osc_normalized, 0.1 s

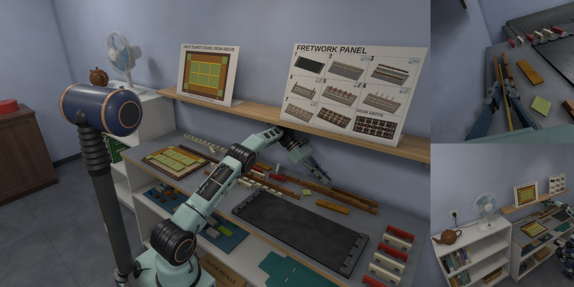R 705 -180 49, -1 -84 -53, -100 0 2, 12. Base. Camera -286 -521 694, 63 64 -43, 70 -72 -4

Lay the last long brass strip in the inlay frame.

[0.010, 0.014, -0.014, 0.000, 0.000, 0.000, 0.82, 0.000, 0.000, 0.000]
